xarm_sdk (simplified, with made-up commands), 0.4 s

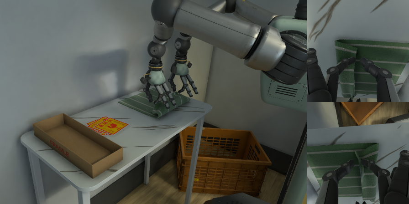R 519 -139 61, 1 -1 -100, -99 16 -1, 14, tips 0 -16 144, 23 99 132, 0 15 146, -23 95 136. L 553 55 63, 0 0 -100, 98 -18 0, 10, tips 0 14 145, 23 -98 133, 0 -13 147, -23 -99 133. Base. Camera 85 960 516, 42 -81 -41, -87 -48 6
right.set_servo_cartesian([518.6, -139.3, 61.3, -179.5, -0.3, -99.3])
right.set_gripper_position(93)
right.move_thumb(0.0, -16.4, 144.4)
right.move_index(23.0, 99.0, 132.3)
right.move_middle(0.0, 15.1, 146.4)
right.move_ring(-23.0, 95.0, 135.7)
left.set_servo_cartesian([552.9, 54.9, 62.8, -179.8, 0.0, 79.6])
left.set_gripper_position(66)
left.move_thumb(0.0, 14.4, 144.7)
left.move_index(23.0, -98.5, 132.7)
left.move_middle(0.0, -13.0, 146.6)
left.move_ring(-23.0, -98.9, 132.5)
base.move(0.0, 0.0, 0.0)

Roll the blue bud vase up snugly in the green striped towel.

right.set_servo_cartesian([534.8, -141.5, 65.6, -179.5, -0.3, -99.3])
right.set_gripper_position(157)
right.move_thumb(0.0, -22.7, 144.9)
right.move_index(23.0, 102.3, 128.8)
right.move_middle(0.0, 20.8, 146.1)
right.move_ring(-23.0, 101.7, 129.5)
left.set_servo_cartesian([568.5, 51.8, 67.4, -179.8, 0.0, 79.6])
left.set_gripper_position(130)
left.move_thumb(0.0, 20.8, 145.0)
left.move_index(23.0, -102.0, 129.6)
left.move_middle(0.0, -18.4, 146.7)
left.move_ring(-23.0, -102.8, 129.3)
base.move(-0.1, -0.1, 0.0)
